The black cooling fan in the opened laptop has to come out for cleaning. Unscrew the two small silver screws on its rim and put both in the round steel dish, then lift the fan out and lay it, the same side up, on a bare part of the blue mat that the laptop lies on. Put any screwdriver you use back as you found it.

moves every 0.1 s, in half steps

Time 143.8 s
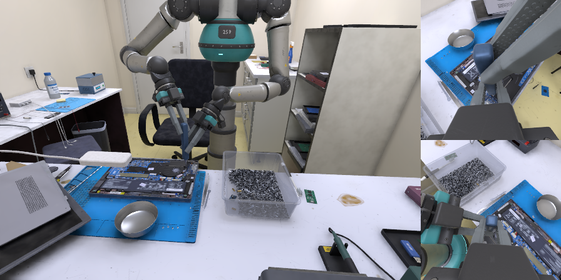C528 R479579404538582457424500435019e417527485 L479597404446571454434500576019e572550462

hold
hold
hold
hold
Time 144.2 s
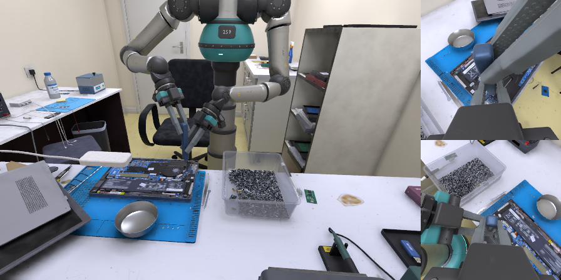C528 R479579404538582457424500435019e417527485 L479597404446571454434500576019e572550462

hold
hold
hold
hold
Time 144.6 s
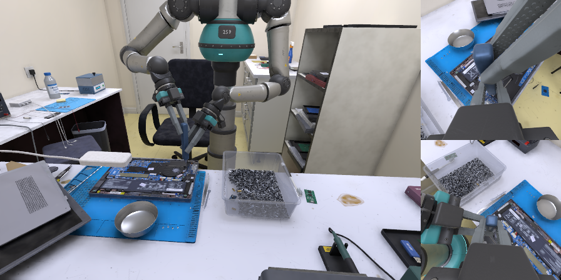C528 R479579404538582457424500435019e417527485 L479597404446571454434500576019e572550462

hold
hold
hold
hold
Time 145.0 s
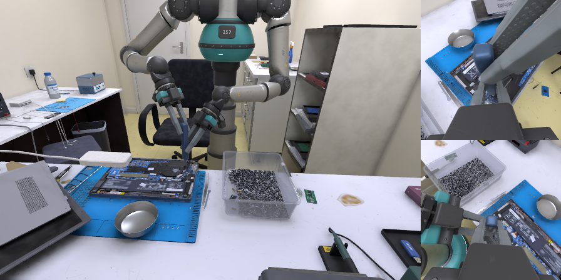C528 R479579404538582457424500435019e417527485 L479597404446571454434500576019e572550462

hold
hold
hold
hold
